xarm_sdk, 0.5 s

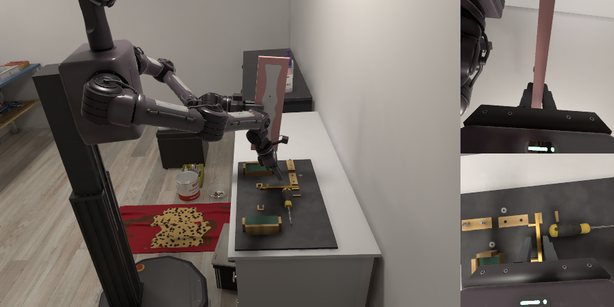R 615 15 74, 40 -8 -91, -19 -98 1, 23. L 576 163 321, 98 -17 -12, 17 99 0, 17. Base. Camera 320 -1122 863, 8 86 -50, 99 -13 -7
right.set_servo_cartesian([615.3, 14.9, 74.3, 179.5, -23.9, -10.5])
right.set_gripper_position(177)
left.set_servo_cartesian([575.6, 162.9, 321.1, -178.0, 83.3, 172.3])
left.set_gripper_position(130)
base.move(0.0, 0.0, 0.0)

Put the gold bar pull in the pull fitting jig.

right.set_servo_cartesian([615.1, 13.6, 67.9, 179.7, -24.0, -10.4])
left.set_servo_cartesian([575.1, 162.0, 321.6, -178.6, 83.7, 171.8])
left.set_gripper_position(0)
base.move(0.0, 0.2, 0.0)
